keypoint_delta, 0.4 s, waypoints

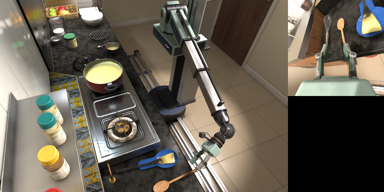R 267 911 393, -71 42 -57, -29 56 78, 44. Base. Camera 996, 1 73 68, 100 -1 0

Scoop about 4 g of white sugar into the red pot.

R425468437505572541490510558 B500500500
